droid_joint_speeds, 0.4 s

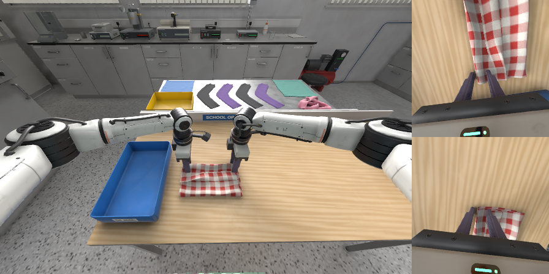R joints 79 27 -97 83 -97 78 -33, 491 -127 15, -4 0 -100, -100 -1 4, 37. L joints 77 20 -94 80 80 -80 -28, 489 80 15, -3 0 -100, -100 -1 3, 37. Torso joints 378. Base. Head 0 46. Camera 150 0 549, 70 0 -72, 0 -100 0

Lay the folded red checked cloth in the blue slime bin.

[0.00, -0.01, 0.00, -0.01, 0.01, 0.00, -0.01, 0.76, 0.00, -0.01, 0.01, -0.03, 0.02, -0.01, -0.02, 0.76, -0.001, 0.000, 0.000, 0.000, 0.00, 0.00]
